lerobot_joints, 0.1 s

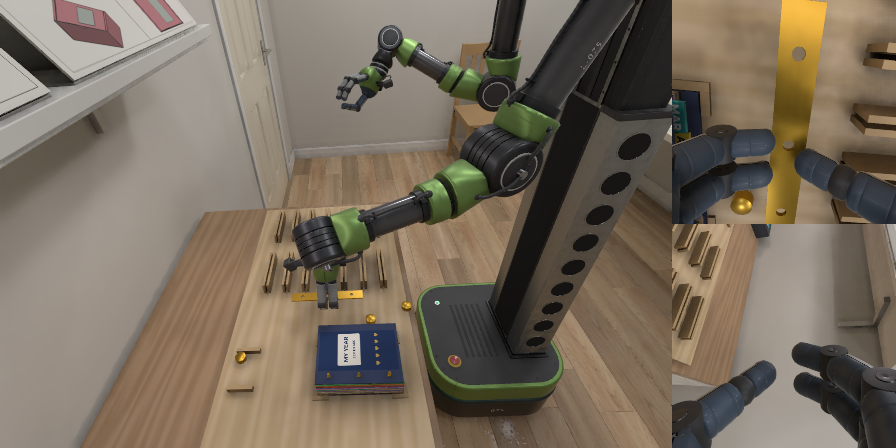R joints 23 -10 127 35 -99 -56, 501 -193 1127, 70 68 -21, 15 15 98, 11, tips 0 -14 145, 12 14 147, -12 14 147. L joints 18 20 63 38 -96 72, 560 303 857, 0 0 -100, -1 -100 0, 12, tips 0 15 129, 12 -14 131, -12 -14 131. Torso joints 754. Base. Camera 505 800 1452, 4 -79 -62, -100 0 -7
{"right_j1.pos": 22.8, "right_j2.pos": -9.7, "right_j3.pos": 127.1, "right_j4.pos": 34.9, "right_j5.pos": -98.6, "right_j6.pos": -55.8, "right_grip.pos": 9, "right_thumb_x.pos": 0.0, "right_thumb_y.pos": -14.1, "right_thumb_z.pos": 145.0, "right_index_x.pos": 11.5, "right_index_y.pos": 14.1, "right_index_z.pos": 147.1, "right_middle_x.pos": -11.5, "right_middle_y.pos": 13.5, "right_middle_z.pos": 146.7, "left_j1.pos": 17.8, "left_j2.pos": 20.5, "left_j3.pos": 62.8, "left_j4.pos": 38.1, "left_j5.pos": -96.3, "left_j6.pos": 71.5, "left_grip.pos": 9, "left_thumb_x.pos": 0.0, "left_thumb_y.pos": 15.2, "left_thumb_z.pos": 129.2, "left_index_x.pos": 11.5, "left_index_y.pos": -13.9, "left_index_z.pos": 131.0, "left_middle_x.pos": -11.5, "left_middle_y.pos": -13.8, "left_middle_z.pos": 131.0, "t1.pos": 754.3, "forward.pos": 0.0, "left.pos": 0.0, "turn_left.pos": 0.0}

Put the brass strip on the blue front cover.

{"right_j1.pos": 22.7, "right_j2.pos": -9.7, "right_j3.pos": 127.1, "right_j4.pos": 34.8, "right_j5.pos": -98.6, "right_j6.pos": -55.7, "right_grip.pos": 9, "right_thumb_x.pos": 0.0, "right_thumb_y.pos": -14.2, "right_thumb_z.pos": 145.0, "right_index_x.pos": 11.5, "right_index_y.pos": 13.9, "right_index_z.pos": 147.1, "right_middle_x.pos": -11.5, "right_middle_y.pos": 13.0, "right_middle_z.pos": 147.0, "left_j1.pos": 21.6, "left_j2.pos": 20.5, "left_j3.pos": 66.0, "left_j4.pos": 37.6, "left_j5.pos": -101.2, "left_j6.pos": 70.5, "left_grip.pos": 0, "left_thumb_x.pos": 0.0, "left_thumb_y.pos": 1.2, "left_thumb_z.pos": 120.2, "left_index_x.pos": 11.5, "left_index_y.pos": -2.9, "left_index_z.pos": 125.0, "left_middle_x.pos": -11.5, "left_middle_y.pos": -2.8, "left_middle_z.pos": 124.9, "t1.pos": 754.3, "forward.pos": 0.0, "left.pos": -0.1, "turn_left.pos": 0.0}
